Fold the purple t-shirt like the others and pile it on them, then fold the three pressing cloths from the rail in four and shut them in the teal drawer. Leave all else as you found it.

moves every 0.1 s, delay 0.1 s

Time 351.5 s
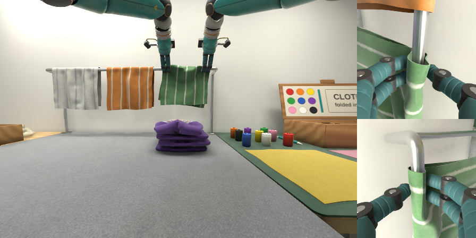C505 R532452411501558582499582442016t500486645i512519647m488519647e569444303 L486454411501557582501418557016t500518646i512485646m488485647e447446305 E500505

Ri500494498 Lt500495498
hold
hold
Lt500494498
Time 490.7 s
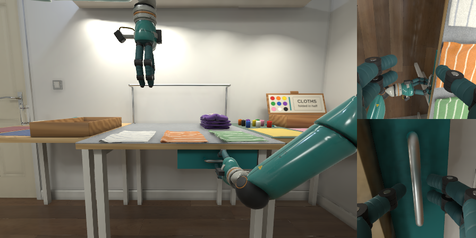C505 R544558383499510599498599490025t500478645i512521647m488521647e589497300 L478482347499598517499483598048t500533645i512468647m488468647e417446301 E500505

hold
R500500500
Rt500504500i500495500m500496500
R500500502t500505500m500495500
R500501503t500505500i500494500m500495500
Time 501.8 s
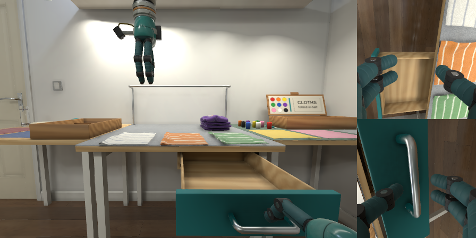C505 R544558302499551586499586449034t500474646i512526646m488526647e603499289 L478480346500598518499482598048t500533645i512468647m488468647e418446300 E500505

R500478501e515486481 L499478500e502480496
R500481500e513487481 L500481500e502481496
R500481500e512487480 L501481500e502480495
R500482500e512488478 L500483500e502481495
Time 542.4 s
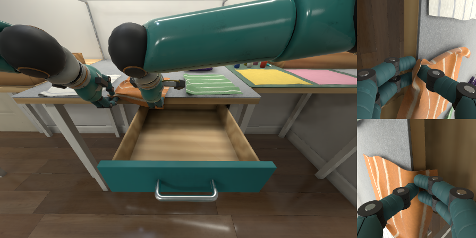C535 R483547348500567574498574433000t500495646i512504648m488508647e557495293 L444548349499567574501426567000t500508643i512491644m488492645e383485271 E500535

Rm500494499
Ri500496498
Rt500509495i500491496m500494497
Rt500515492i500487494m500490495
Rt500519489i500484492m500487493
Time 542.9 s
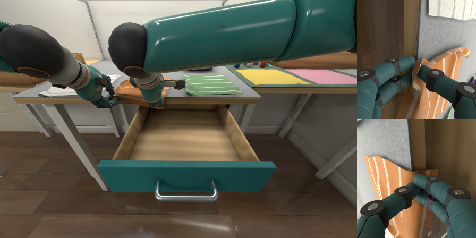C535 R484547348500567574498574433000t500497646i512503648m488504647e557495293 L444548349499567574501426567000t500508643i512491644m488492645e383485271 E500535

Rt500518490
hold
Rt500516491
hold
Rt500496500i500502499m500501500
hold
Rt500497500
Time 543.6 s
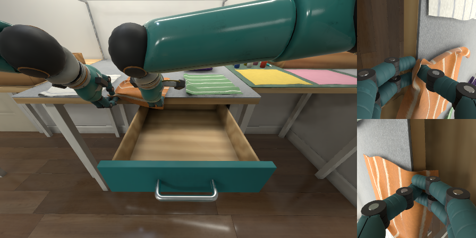C535 R484547348500567574498574433000t500497645i512503647m488504646e557495293 L444548349499567574501426567000t500508643i512491644m488492645e383485271 E500535

Rt500504498i500497498m500497499
Rt500503499i500497499
Rt500502499i500498499m500498499
Rm500499500
Rt500501500
hold
Rt500506499i500494499m500498499
Rt500512496i500489497m500493497
Rt500517492i500485494m500489495
Rt500518491i500484493m500488494
hold
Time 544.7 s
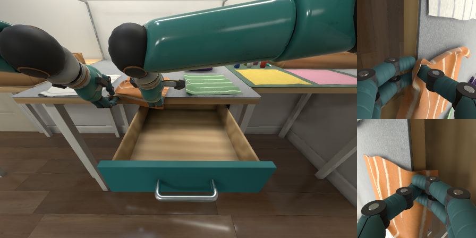C535 R484547348500567574499574433000t500499645i512502647m488503646e557495293 L444548349499567574501426567000t500508643i512491644m488492645e383485271 E500535

Rt500516491
hold
Rt500496500i500502499m500501500
Rt500495500i500503499
Rm500502501
Rt500507497i500493498m500496499
Rt500514494i500488496m500492496
Rt500517492i500485494m500489494
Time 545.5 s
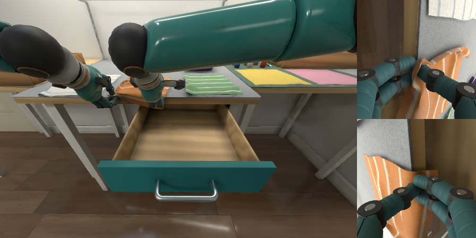C535 R484547348500567574498574433000t500497645i512503647m488504647e557495293 L444548349499567574501426567000t500508643i512491644m488492645e383485271 E500535

R500499499t500508496i500494497m500496497
R500499499499500500500t500485501i500515500m500515501
R500499499498500500500t500469501i500526500m500530501
R500499499t500465501i500531500m500527501
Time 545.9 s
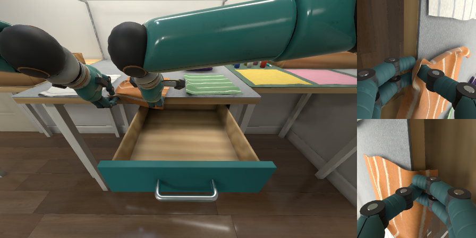C535 R483547347500568574498574432000t500494644i512507646m488509646e557495293 L444548349499567574501426567000t500508643i512491644m488492645e383485271 E500535

R500499498498500500500i500524500m500523500
R500499498i500515500
R500499498498500500500
R500499498498500500500t500498500
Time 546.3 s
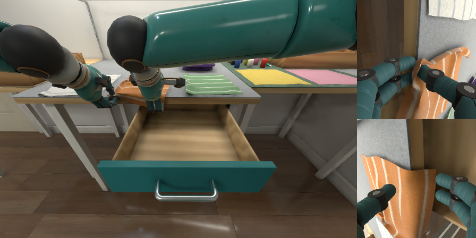C535 R484547346500569572498572431055t500463645i512535647m488535647e557495293 L444548349499567574501426567000t500508643i512491644m488492645e383485271 E500535

R500498498498500500500
R500498498498500500500
R500499498498500500500
R500499498498500500500
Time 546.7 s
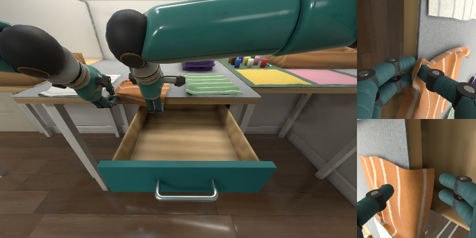C535 R484546345500572570498570428058t500462645i512537647m488537647e557494293 L444548349499567574501426567000t500508643i512491644m488492645e383485271 E500535

R500499498498500500500
R500499499498500500500
R500499499
R500499499499500500500
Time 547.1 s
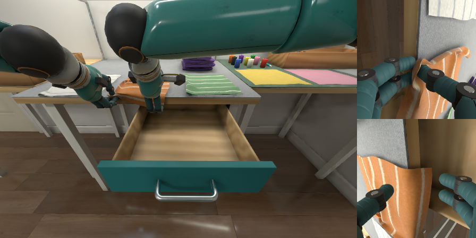C535 R484546345499574568498568426058t500462645i512537647m488537647e557494294 L444548349499567574501426567000t500508643i512491644m488492645e383485271 E500535

hold
R500500500499500500500
hold
hold
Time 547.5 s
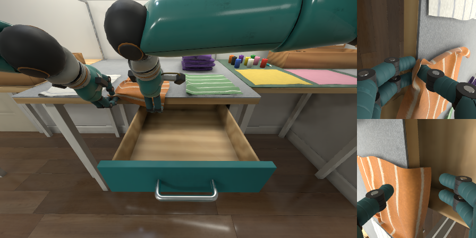C535 R484546345499575567498567425058t500462645i512537647m488537647e557494294 L444548349499567574501426567000t500508643i512491644m488492645e383485271 E500535

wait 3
R500500501499500500500
R500501503497500500500
R500503504495500500500
R500506504494500500500
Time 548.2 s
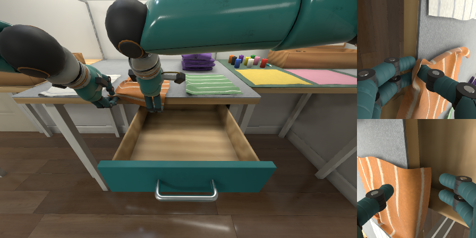C535 R484546345499577564498564423058t500462645i512537647m488537647e557493294 L444548349499567574501426567000t500508643i512491644m488492645e383485271 E500535

R499508504495500500500
R499510504495500500500
R500511504496500500500
R501511503
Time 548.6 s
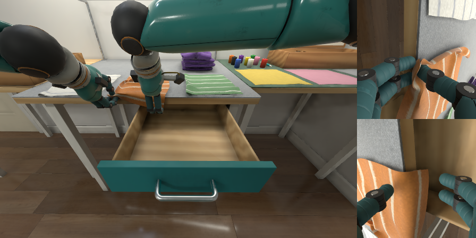C535 R483550347500581558498558419058t500462645i512537647m488537647e555494293 L444548349499567574501426567000t500508643i512491644m488492645e383485271 E500535

R501507501
hold
hold
R500501501499500500500
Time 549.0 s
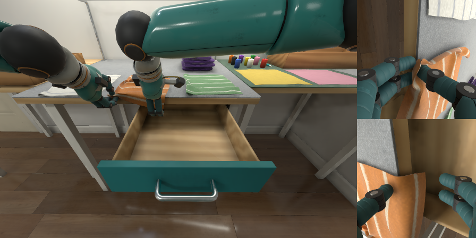C535 R483552347499582558498558418058t500461645i512537647m488537647e555495293 L444548349499567574501426567000t500508643i512491644m488492645e383485271 E500535

Rt500501500
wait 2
R500502502
R500502504
R500501506t500501501
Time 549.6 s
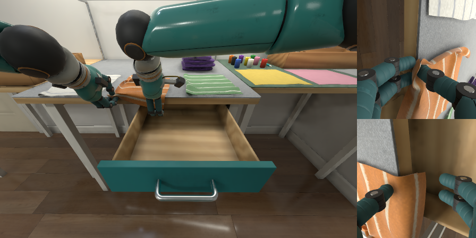C535 R483552348499582558498558418058t500462645i512537647m488537647e555494293 L444548349499567574501426567000t500508643i512491644m488492645e383485271 E500535

R500501507
R500502507
R501502507
R501502508
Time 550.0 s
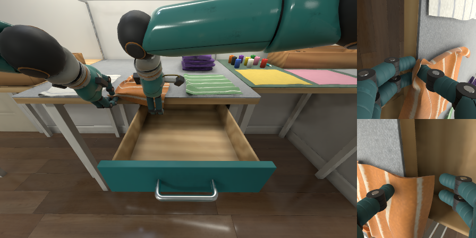C535 R483552350499582558498558418057t500463646i512537647m488537647e554494294 L444548349499567574501426567000t500508643i512491644m488492645e383485271 E500535

R501502508t500499500
R500502508
R500502507
R501502506t500499501
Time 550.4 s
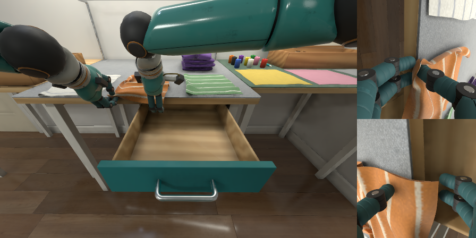C535 R483552353499582558499558418057t500463645i512537647m488537647e553493294 L444548349499567574501426567000t500508643i512491644m488492645e383485271 E500535

R501502505
Rt500499501
Rt500499500
hold
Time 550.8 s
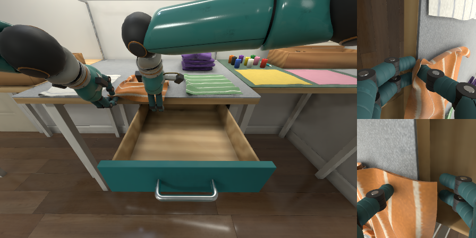C535 R483552355499582558498558418058t500462646i512537647m488537647e553493294 L444548349499567574501426567000t500508643i512491644m488492645e383485271 E500535

hold
R500496501501500499500
R500490501503500500500
R500487501505500500500
R499487500507500500500t500501500
R498489499507500500500
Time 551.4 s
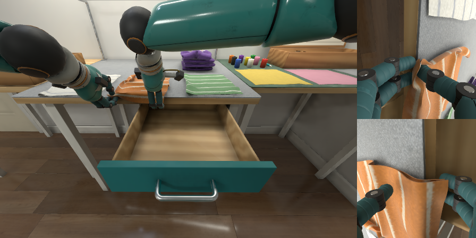C535 R483548355500578562499562422059t500461646i512537647m488537647e554492294 L444548349499567574501426567000t500508643i512491644m488492645e383485271 E500535

R499491499507500500500
R499494500506500500500
R500497500505500500500 L500500500
hold
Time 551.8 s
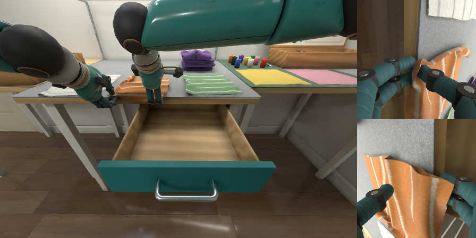C535 R483544355499572569499569428058t500462646i512537647m488537647e555492294 L444548349499567574501426567000t500508643i512491644m488492645e383485271 E500535

hold
hold
R500501500t500505500i500495500m500495500
R500501499
R500502498501500500500t500505500i500494500m500495500
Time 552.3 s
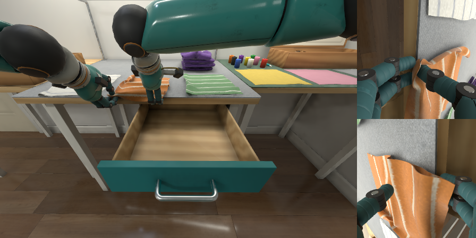C535 R483544355499571570499570429054t500464646i512535647m488535647e555492294 L444548349499567574501426567000t500508643i512491644m488492645e383485271 E500535

R500501498t500505500i500494500m500495500
R500501498t500505500i500494500m500495500
R500501498t500506500i500494500m500495500
R500502498501500500500t500506500i500494500m500495500
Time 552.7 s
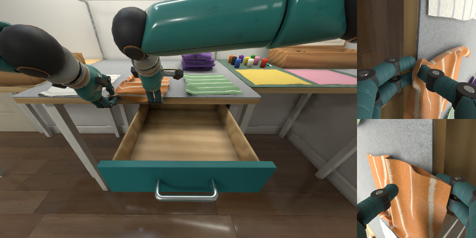C535 R483544354500570571499571430042t500470646i512528647m488530647e555492294 L444548349499567574501426567000t500508643i512491644m488492645e383485271 E500535

R500502497t500506500i500494500m500495500
R500502497t500506500i500494500m500495500
R500501497501500500500t500506500i500494500m500495500
R500502497t500506500i500494500m500495500
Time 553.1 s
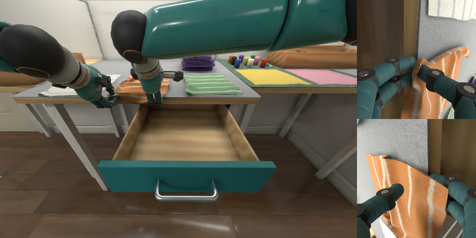C535 R483545353499569572499572431029t500477646i512522647m488524647e555493294 L444548349499567574501426567000t500508643i512491644m488492645e383485271 E500535

R500502497t500506500i500494500m500495500
R500502497501500500500t500506500i500494500m500495500
R500501497t500506500i500494500m500495500
R500502497t500506500i500494500m500495500
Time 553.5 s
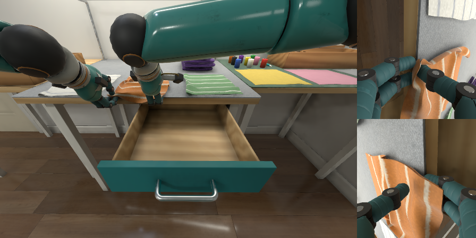C535 R483546351499568573499573432016t500484646i512515647m488519647e555494293 L444548349499567574501426567000t500508643i512491644m488492645e383485271 E500535

R500501498t500506500i500493500m500495500
R500502498501500500500t500506500i500493499m500495500
R500501498t500506500i500493499m500495500
R500501498t500506500i500499500m500495500
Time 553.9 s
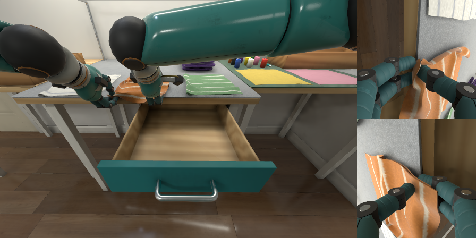C535 R483546350500568574499574432002t500491646i512508647m488513647e556495293 L444548349499567574501426567000t500508643i512491644m488492645e383485271 E500535

R500501498t500506500m500495500
R500501498501500500500t500507499i500500499m500494500
R500501498m500494500
Rt500503498m500493499
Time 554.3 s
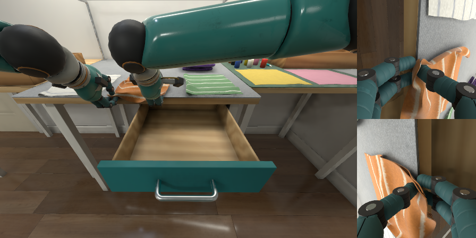C535 R483547350500567574499574433000t500494647i512509647m488510648e556495293 L444548349499567574501426567000t500508643i512491644m488492645e383485271 E500535

Rm500491498
Rt500505498m500495498
Rt500511495i500494497m500492496
Rt500517492i500490496m500488494
Rt500520489i500487494m500485492
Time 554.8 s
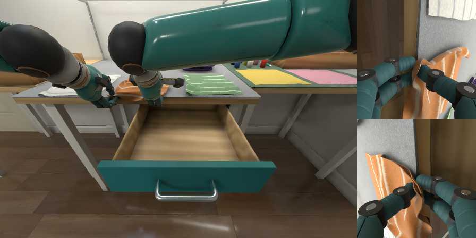C535 R483547349499567574499574433000t500494647i512508646m488508648e556495293 L444548349499567574501426567000t500508643i512491644m488492645e383485271 E500535

hold
Rm500485493
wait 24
R500492498497500500500 L500491499497500500500
R500483496495500499500 L500482498495501500500
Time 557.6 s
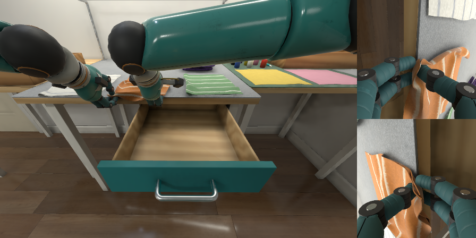C535 R483547349500567574499574433000t500495646i512507646m488507647e556494293 L444548349499567574501426567000t500508643i512491644m488492645e382484272 E500535

R500477496494501499500t500519490 L500477499494501499500
R500478497493501499500 L500477499493500499500e498477504
R500475500494500499500 L499474501494500499500e499476504
R500472501494500500500 L500472502494500500500i500508497
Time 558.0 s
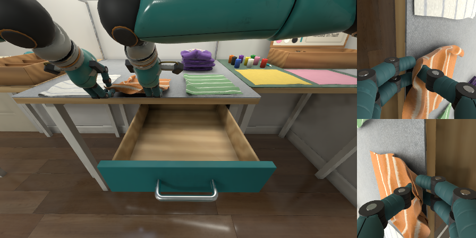C535 R483537348501574567499567426000t500495646i512507646m488507647e556488295 L444538348501574568501432574000t500508643i512491644m488492645e381474273 E500535

R500469503494500500500 L500470503494500500500
R501467504493500500500 L500467504493500500500
R500466505493500500500 L499465504493500500500
R500464505493500500500 L500464504493500500500
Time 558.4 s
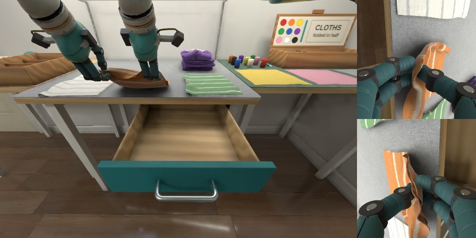C535 R483524349501580560499560420000t500495646i512507646m488507647e555480298 L444525349501580560501440580000t500508643i512491645m488492645e382466274 E500535

R500464503493500500500 L500464503492500500500
R501464502493500500500 L500463502492500500500e505478505
R501465500493500500500 L501465500493500500500m500509497e505479504
R502467498493501500500 L501467498494500500500
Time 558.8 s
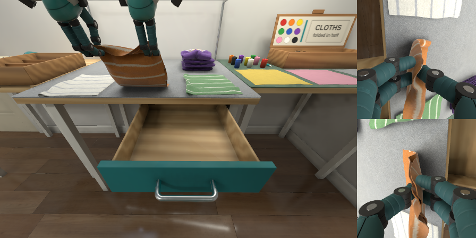C535 R483508350500586551499551414000t500495646i512507646m488507647e553470299 L444509350501586551501449586000t500508643i512491645m488492645e384457276 E500535

R502468497494501500500 L502468497494500500500
R502472497494500500500 L502473496494500501500t500489495
R502474497495500500500 L503474496495500500500
R503476496495500500500 L503476496495500500500
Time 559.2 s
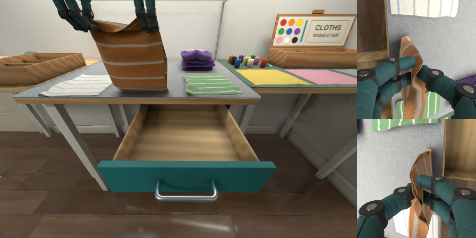C535 R484495348500590543499543410000t500495646i512507646m488507647e551462300 L445496349500590543501457590000t500507643i512491645m488492645e386451278 E500535

R502478495496500500500 L502479496495500500500
R502481496496500499500 L503481496496500500500
R501488498 L502488497
hold
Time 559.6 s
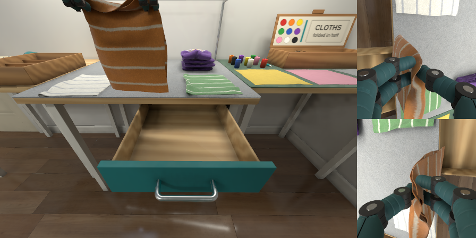C535 R485486346501593537499537407000t500495646i512507646m488507647e550457299 L446487347501593538501462593000t500507643i512491645m488492646e388448279 E500535

hold
R500500500
hold
hold
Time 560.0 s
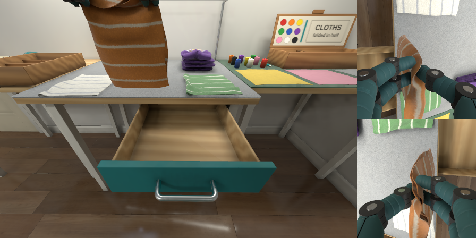C535 R485486346501593537499537407000t500495646i512507646m488507647e550457299 L446487347501593538501462593000t500507643i512491645m488492646e388448279 E500535

hold
hold
hold
hold
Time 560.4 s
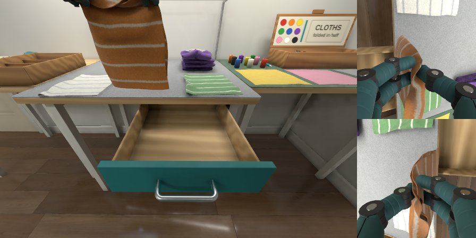C535 R485486346501593537499537407000t500495646i512507646m488507647e550457299 L446487347501593538501462593000t500507643i512491645m488492646e388448279 E500535

hold
hold
hold
hold
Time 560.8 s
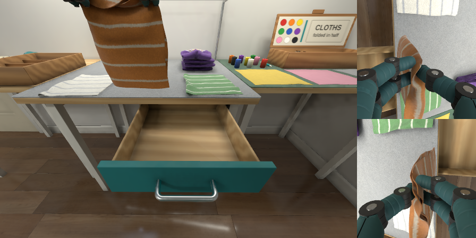C535 R485486346501593537499537407000t500495646i512507646m488507647e550457299 L446487347501593538501462593000t500507643i512491645m488492646e388448279 E500535

hold
hold
hold
hold
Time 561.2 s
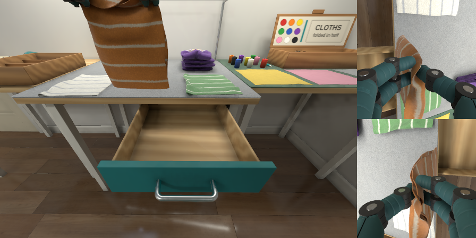C535 R485486346501593537499537407000t500495646i512507646m488507647e550457299 L446487347501593538501462593000t500507643i512491645m488492646e388448279 E500535

hold
hold
hold
hold
hold
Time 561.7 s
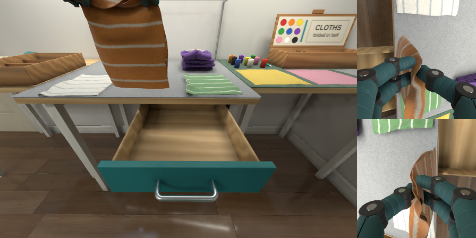C535 R485486346501593537499537407000t500495646i512507646m488507647e550457299 L446487347501593538501462593000t500507643i512491645m488492646e388448279 E500535

hold
hold
hold
hold
hold
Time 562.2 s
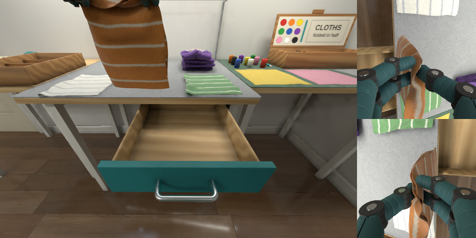C535 R485486346501593537499537407000t500495646i512507646m488507647e550457299 L446487347501593538501462593000t500507643i512491645m488492646e388448279 E500535

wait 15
R506499494499500501500e511494501 L505499494498500500500
R512498487497500501500e519489501 L511498488497500500500
R516497484497500500500e522488500 L515497484497500500500
R516498483496500500500e520488500 L516497483497500500500
